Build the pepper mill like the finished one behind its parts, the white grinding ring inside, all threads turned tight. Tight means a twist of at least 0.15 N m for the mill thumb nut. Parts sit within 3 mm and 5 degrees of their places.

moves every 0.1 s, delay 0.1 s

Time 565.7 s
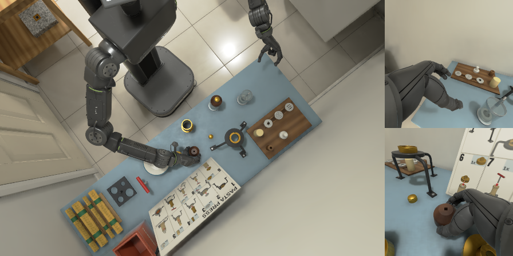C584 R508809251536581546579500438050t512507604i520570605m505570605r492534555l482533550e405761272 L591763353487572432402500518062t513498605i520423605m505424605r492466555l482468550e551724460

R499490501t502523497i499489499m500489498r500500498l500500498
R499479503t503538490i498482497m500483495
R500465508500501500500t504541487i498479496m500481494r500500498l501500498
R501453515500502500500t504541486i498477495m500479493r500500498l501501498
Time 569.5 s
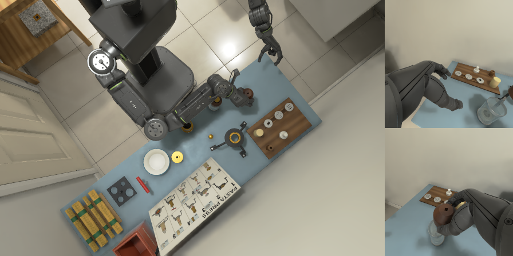C584 R568765316543583535562501422047t512508604i520568605m505568605r492536547l482535543e471739277 L591763354487572432402500518062t513498605i520423605m505424605r492466555l482468550e551724460

R506510506t502528494e508493505
R501512502t502527495i498486498
R499513500t502525495i498487498m500488497
R499514500t502523496i498488499m500490498
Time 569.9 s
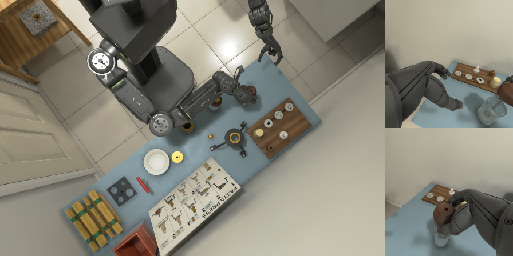C584 R571768319541585534563500422046t512509605i521568605m505568605r492536547l482535543e475736280 L591763354487572432402500518062t513498605i520423605m505424605r492466555l482468550e551724460

R499514500t502521497i499489499m500491498
R498514500t502519497i499490499
R498515500t502518498m500492499
R498518500i499490499
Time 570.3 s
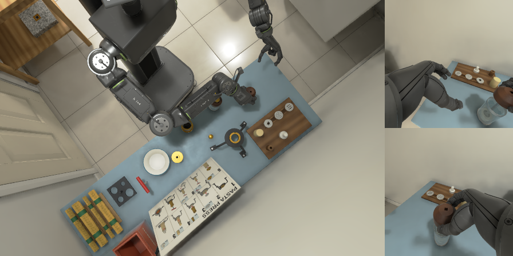C584 R571772319541585534563500422047t513509605i520569606m505568605r492536547l482535543e474738280 L591763354487572432402500519062t513498605i520423605m505424605r492466555l482468550e551724460

R499519500t501520497m500491498
R499519500t501523496i499488498m500490497
R498516500t502524495m500489497
R498510500t502525495i498487498
